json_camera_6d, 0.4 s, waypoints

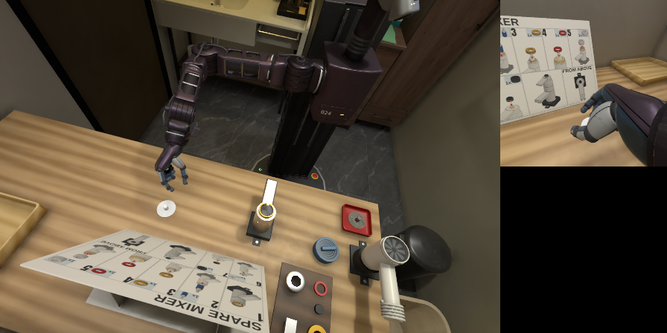R -204 52 635, 29 86 41, -80 46 -40, 15, tips 12 20 105, 12 59 105, 6 36 62, -8 33 55, -18 33 50. Base. Camera 693, 10 -56 -82
{"arm": {"position": [-0.204, 0.052, 0.635], "rotation": [0.530, 0.210, -0.822, -0.796, 0.458, -0.396], "gripper": 0.015, "thumb": [0.012, 0.020, 0.105], "index": [0.012, 0.059, 0.105], "middle": [0.006, 0.036, 0.062], "ring": [-0.008, 0.033, 0.055], "little": [-0.018, 0.033, 0.050]}, "base": [0.000, 0.000, 0.000]}

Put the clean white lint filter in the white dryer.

{"arm": {"position": [-0.291, 0.082, 0.680], "rotation": [0.410, 0.267, -0.872, -0.891, 0.319, -0.322], "gripper": 0.016, "thumb": [0.012, 0.020, 0.105], "index": [0.012, 0.059, 0.105], "middle": [0.006, 0.036, 0.062], "ring": [-0.008, 0.033, 0.055], "little": [-0.018, 0.033, 0.049]}, "base": [0.000, 0.000, 0.000]}
